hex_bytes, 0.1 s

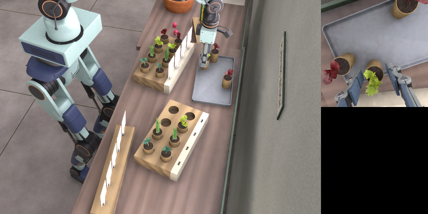R 196 1028 1113, 0 100 0, -26 0 -96, 52. Camera 1091, 0 77 63, 100 0 0

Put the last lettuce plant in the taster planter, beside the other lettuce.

7FF80480B800800800A01
